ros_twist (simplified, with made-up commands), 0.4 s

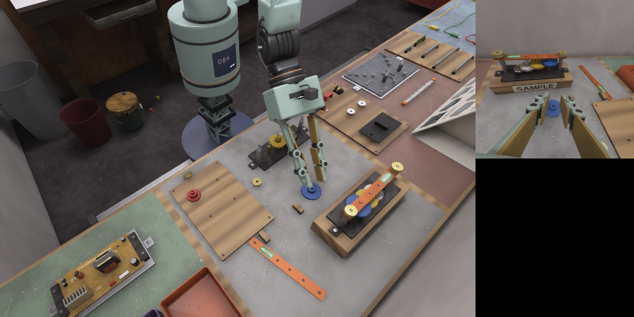R 809 -224 66, 68 -21 -71, -29 -96 1, 31. Camera 1000 -601 648, -49 36 -79, 63 77 -4

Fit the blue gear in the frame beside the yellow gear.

twist: {linear: {x: 0.004, y: -0.001, z: -0.006}, angular: {x: 0.01, y: -0.01, z: 0.01}}
gripper: {position: 0.031}
